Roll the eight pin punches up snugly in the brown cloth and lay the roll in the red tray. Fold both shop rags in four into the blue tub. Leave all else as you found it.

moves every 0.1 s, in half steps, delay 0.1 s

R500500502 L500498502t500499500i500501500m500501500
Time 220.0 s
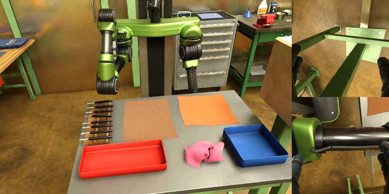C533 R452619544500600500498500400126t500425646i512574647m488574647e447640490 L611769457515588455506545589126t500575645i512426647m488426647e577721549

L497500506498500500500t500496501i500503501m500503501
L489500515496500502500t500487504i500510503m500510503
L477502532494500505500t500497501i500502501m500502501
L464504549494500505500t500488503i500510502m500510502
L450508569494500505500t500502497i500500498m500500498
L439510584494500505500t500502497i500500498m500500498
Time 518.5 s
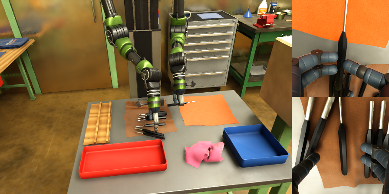C533 R506674453500600501487499599070t500456645i512543647m488543647e460590539 L538668478500600500513500401007t500512628i512488630m488489630e547601582

R487462509t500507500i500495500m500494500
R477460508500504500500t500502500i500498500m500498500 L492496503
R466460507500508500500t500506500i500495500m500495500 L484498501498502498500t500489494m500510494
R446462507500512500500t500501500i500499500m500499500 L470498501
R428462506500512500500 L456500500
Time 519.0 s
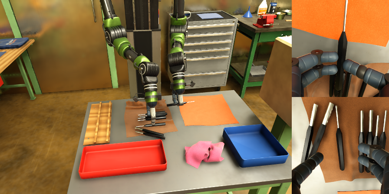C533 R502667454500600501489499599058t500462645i512538647m488537647e457593543 L537668478500600499513499401007t500513628i512488630m488489630e547601582

R410462506500512500500t500499500i500499500m500499500 L442500499496500500500
R398464505500512500500t500501500m500499500 L428500500
R388468506500512500500t500506499i500495499m500496499 L418500499496502500500
R384470506498512500500t500503500i500497500m500497500 L412500500
R388476506498514500500t500504500i500496500m500496500 L406502500496502500500
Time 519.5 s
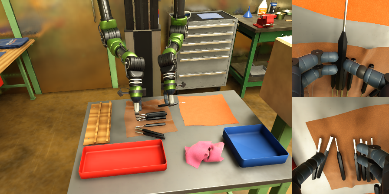C533 R484660455501600500498500600052t500465645i512535646m488535646e448597550 L524668478500600497512497401007t500513628i512489630m488489630e548601580

R392480507498514502500t500510498i500492499m500491499 L404502500
R396486507500514502500t500503500i500498500m500498500 L403502498496500500500
R398490509500514502500t500499500 L405504498
R396492507500514500500t500495502 L412504500496500500500
R394494509500514500500t500498501i500501500m500500501 L418504501
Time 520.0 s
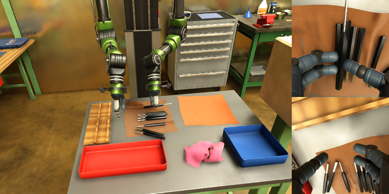C533 R463657456500600500507500600044t500469645i512531647m488531646e442599556 L506669477501600495512495401007t500513628i512489630m488489630e545602573

R394494509500516500500 L430504500496502500500
R398496509500516502500t500501500i500499500 L440504501
R406496508500516502500m500499500 L450506500
R418496507500514502500i500499500 L460510501
R436496506500514502500t500501500i500499500 L466514501
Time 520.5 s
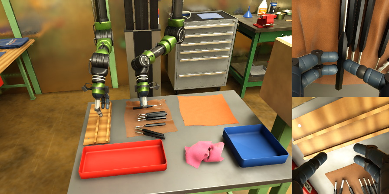C533 R442657457501600500518500598045t500468646i512531647m488531647e437600560 L493670477501600493511493401007t500513628i512489630m488489630e541601568

R454496504500514500500 L470518503
R474498504m500499500 L472520502
L476520502
L480518502
L488514503
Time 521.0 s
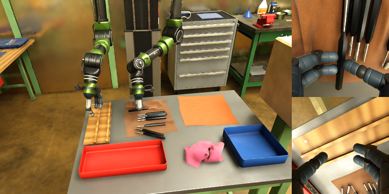C533 R435656457501600500525500597044t500469646i512530647m488530647e436600561 L487674477501600493511493401007t500513628i512489630m488489630e538601564

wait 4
L500498502
hold
R502498502
hold
hold
L500504502
L500508502
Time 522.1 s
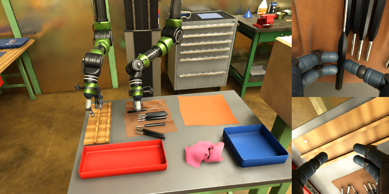C533 R435656457501600500525500597044t500469646i512530647m488530647e436600561 L485676477501600493511493401007t500513628i512489630m488489630e537600563

L498514504
L498516504
L500516504
L500512502
L500510502
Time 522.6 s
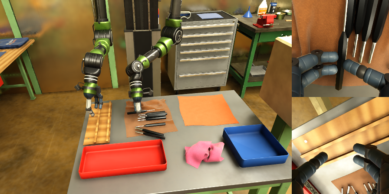C533 R435656457501600500525500597044t500469646i512530647m488530647e436600561 L485678477501600493511493401007t500513628i512489630m488489630e536600563

L500506502
hold
hold
hold
L502500502t500492495i500507496m500507496
Lt500497499i500503499m500503499
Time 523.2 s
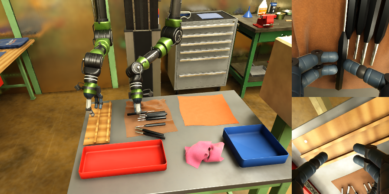C533 R435656457501600500525500597044t500469646i512530647m488530647e436600561 L485680477501600493511493401007t500513628i512489630m488489630e536600562

Lt500501500i500499500m500499500
Lt500502500i500498500m500498500
Lt500503499i500497499m500497499
Li500496500m500495500
Lt500503500i500496500
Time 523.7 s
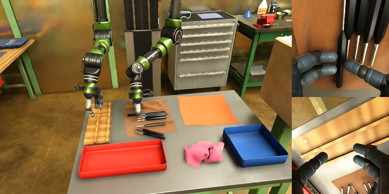C533 R435656457501600500525500597044t500469646i512530647m488530647e436600561 L485680477501600493511493401011t500515629i512487630m488487630e536600562

Lt500502501i500497501
hold
Lt500501501m500499500
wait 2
L500498502
L500496502
L500490502
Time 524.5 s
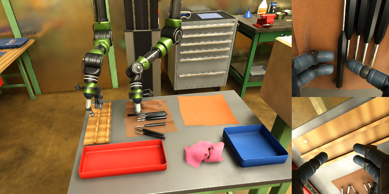C533 R435656457501600500525500597044t500469646i512530647m488530647e436600561 L485680477501600493511493401019t500518630i512483631m488483630e536600562

L502480502
L502472502
L504466502
L504468504
L504476504
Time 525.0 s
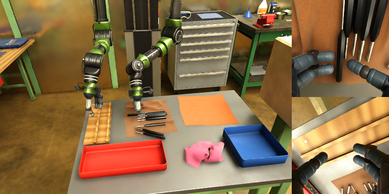C533 R435656457501600500525500597044t500469646i512530647m488530647e436600561 L485676477501600493511493401019t500518630i512483631m488483630e537600563

L502486502
hold
hold
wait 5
L510498495
L521496490502500500500
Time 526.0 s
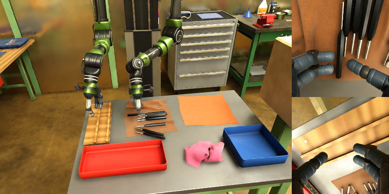C533 R435656457501600500525500597044t500469646i512530647m488530647e436600561 L486674477501600493511493401019t500518630i512483631m488483630e537601564

L540492480504498502500
L558488471506498501500
L571486464506498501500
L579486461506498499500
L579486461506498499500
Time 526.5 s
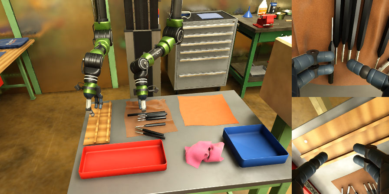C533 R435656457501600500525500597044t500469646i512530647m488530647e436600561 L493672473500600496512496401019t500518630i512483631m488483630e539601563

L575486463506498499500
L561488469
L546490478504500502500
L529492487
L514496495502500500500
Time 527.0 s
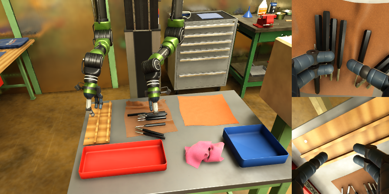C533 R435656457501600500525500597044t500469646i512530647m488530647e436600561 L507670466500600500513500401019t500518630i512483631m488483630e540601562

hold
hold
L500498502
hold
Lt500503502i500498502m500498502
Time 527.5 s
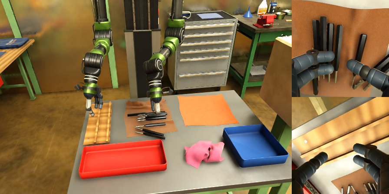C533 R435656457501600500525500597044t500469646i512530647m488530647e436600561 L509670465500600501513501401019t500518630i512483631m488483630e540600561

Lt500515512i500486511m500486511
Lt500535518i500466518m500466518
Lt500546513i500457514m500457514
Lt500539504i500463505m500463505
hold
Lt500510498i500487498m500487498
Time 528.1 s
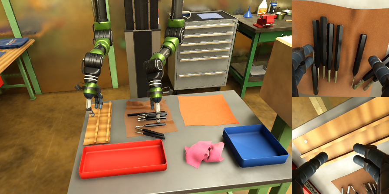C533 R435656457501600500525500597044t500469646i512530647m488530647e436600561 L509670465500600501513501401110t500565648i512439649m488439649e540600561

Li500493498m500493498
hold
Lt500492500i500508499m500508499
L500500502t500488500i500512500m500512500
L500502502t500489499i500510499m500511499
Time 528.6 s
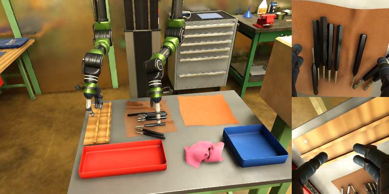C533 R435656457501600500525500597044t500469646i512530647m488530647e436600561 L509670465500600501513501401126t500573646i512429647m488429647e540600561

L500504502t500490499i500510499m500511499
Lt500489500i500511500m500512500
L502504502t500488500i500512500m500513500
Lt500488500i500512500m500513500
Lt500489500i500512500m500512500
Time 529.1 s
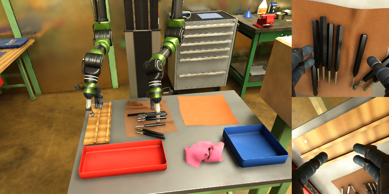C533 R435656457501600500525500597044t500469646i512530647m488530647e436600561 L509670465500600501513501401088t500554646i512448647m488449646e540600561

L500500502t500488500i500512500m500512500
Lt500488500i500512500m500512500
Lt500488500i500512500m500512500
Lt500488500i500512500m500512500
Lt500488500i500512500m500512500
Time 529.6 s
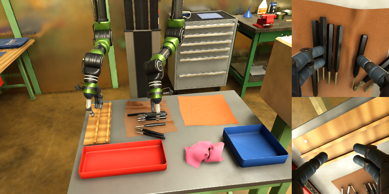C533 R435656457501600500525500597044t500469646i512530647m488530647e436600561 L509671465500600501513501401052t500536646i512466647m488467646e540600561

L500500500t500488500i500512500m500512500
Lt500493500i500505500m500504500
Lt500493498i500505499m500504499
Lt500496500i500504500m500503500
Lt500496500i500505500m500504500
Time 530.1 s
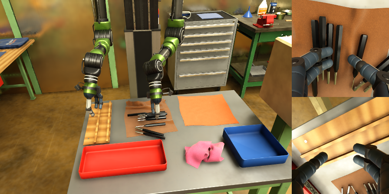C533 R435656457501600500525500597044t500469646i512530647m488530647e436600561 L509671465500600501513501401024t500521645i512479647m488480646e540600561

Lt500498500i500502500m500502500
Lt500489496i500509497m500509497
Lt500497499i500503499m500502499
Lt500492497i500507498m500506498
Lt500505503i500497502m500497502
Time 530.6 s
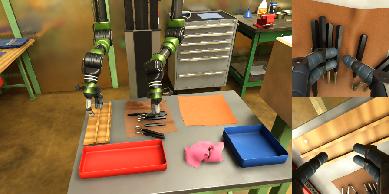C533 R435656457501600500525500597044t500469646i512530647m488530647e436600561 L509671465500600501513501401007t500512643i512487645m488488645e540600561

hold
Lt500506502
hold
hold
L500500502
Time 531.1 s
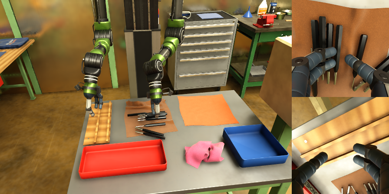C533 R435656457501600500525500597044t500469646i512530647m488530647e436600561 L509671465500600501513501401015t500517645i512485647m488485647e540600561

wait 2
L500500502
hold
L502502502
hold
L502504502
L500504502
L500504502
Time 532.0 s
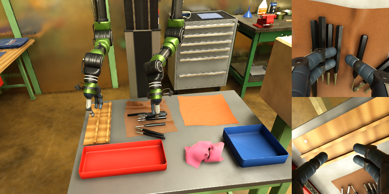C533 R435656457501600500525500597044t500469646i512530647m488530647e436600561 L509672465500600501513501401015t500517645i512485647m488485647e540600560

L500504502
L500504502
L500506502
hold
L500504502
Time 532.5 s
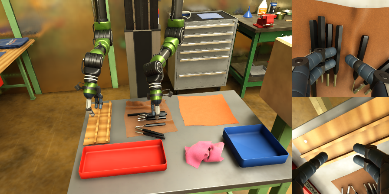C533 R435656457501600500525500597044t500469646i512530647m488530647e436600561 L509673465500600501513501401015t500517645i512485647m488485647e540600560

L500502502
hold
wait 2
L502504502
L502510500
L502512498
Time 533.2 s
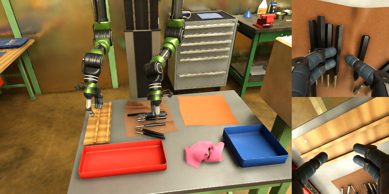C533 R435656457501600500525500597044t500469646i512530647m488530647e436600561 L509674465500600501513501401015t500517645i512485647m488485647e540600560

L502510496
L501510494
L501508494
L501510494
L502510496
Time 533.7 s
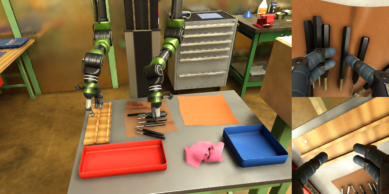C533 R435656457501600500525500597044t500469646i512530647m488530647e436600561 L509676464500600501513501401015t500517645i512484647m488485647e539600559

hold
L500504502
hold
L500502504
Li500500499
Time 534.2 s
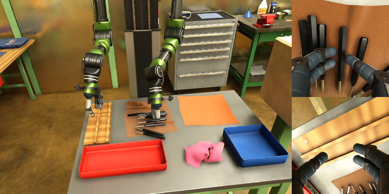C533 R435656457501600500525500597044t500469646i512530647m488530647e436600561 L509677463500600501513501401015t500517645i512485647m488485647e539600558

hold
L500500502
Lm500499500
hold
Li500500501
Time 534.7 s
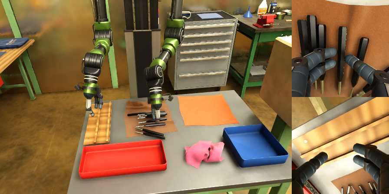C533 R435656457501600500525500597044t500469646i512530647m488530647e436600561 L509678463500600501513501401015t500517645i512485646m488485646e539600558

hold
hold
Lt500499500i500501500m500500501
Lt500496500i500505500m500504500
Lt500496500m500505500
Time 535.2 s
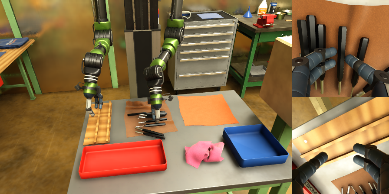C533 R435656457501600500525500597044t500469646i512530647m488530647e436600561 L509678463500600501513501401015t500517645i512485647m488485647e539600558

L500500502t500501500i500505500m500505500
Lt500499500i500502500m500501500
Lt500494498i500505498m500504498
Lt500489496i500507497m500506497
Lt500488495i500509496m500508496
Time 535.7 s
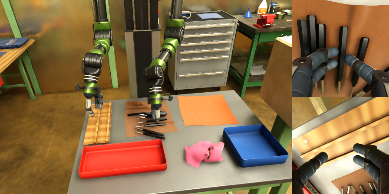C533 R435656457501600500525500597044t500469646i512530647m488530647e436600561 L509678463500600501513501401010t500515646i512488647m488489647e539600558

Lm500508497
hold
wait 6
L500498502
L500496502
L500492502
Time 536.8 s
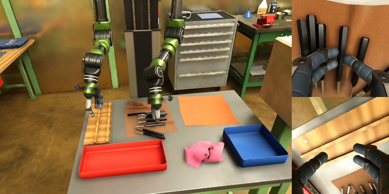C533 R435656457501600500525500597044t500469646i512530647m488530647e436600561 L509678463500600501513501401008t500514645i512489647m488489646e539600558

L500486502
L500476502
L498468504
L498464504
L498466504
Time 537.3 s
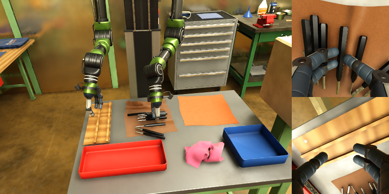C533 R435656457501600500525500597044t500469646i512530647m488530647e436600561 L509674463500600501513501401008t500514645i512489647m488489646e539600559

L498476502
L498486502
hold
hold
hold
L500496502500484500500
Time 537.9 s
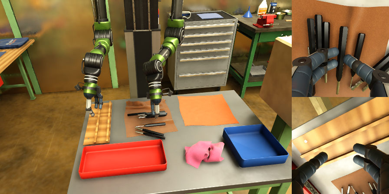C533 R435656457501600500525500597044t500469646i512530647m488530647e436600561 L508671464500600501513501401008t500514645i512489647m488489646e540600559

L500496502500468500500
L498496502498456500500
L496496502498452500500
L494496503498452498500
L494494503498450498500
